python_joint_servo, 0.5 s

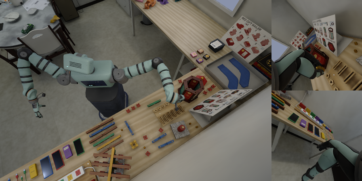R joints 47 146 -73 136 -63 12 172, 315 -459 955, 0 0 -100, 100 0 0, 81, tips 13 -10 103, 18 89 104, 3 90 105. L joints 92 124 -88 96 114 -122 148, 285 688 1032, -2 1 -100, 46 -89 -2, 8, tips 12 -26 105, 17 -47 106, 3 -47 105. Torso joints 195. Base. Camera 684 387 2052, -44 -3 -90, 1 100 -4
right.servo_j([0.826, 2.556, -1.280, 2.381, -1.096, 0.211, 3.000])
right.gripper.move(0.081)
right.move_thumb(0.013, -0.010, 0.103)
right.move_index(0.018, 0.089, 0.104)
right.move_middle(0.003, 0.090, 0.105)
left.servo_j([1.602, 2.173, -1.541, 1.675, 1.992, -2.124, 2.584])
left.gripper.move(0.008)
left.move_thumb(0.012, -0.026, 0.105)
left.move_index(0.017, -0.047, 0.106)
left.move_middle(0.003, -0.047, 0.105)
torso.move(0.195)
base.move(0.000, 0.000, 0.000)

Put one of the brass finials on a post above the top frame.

right.servo_j([0.836, 2.559, -1.282, 2.381, -1.094, 0.219, 2.994])
left.servo_j([1.539, 2.214, -1.598, 1.426, 2.066, -2.170, 2.667])
left.gripper.move(0.000)
left.move_thumb(0.013, -0.032, 0.104)
left.move_index(0.017, -0.042, 0.104)
left.move_middle(0.003, -0.045, 0.105)
torso.move(0.194)
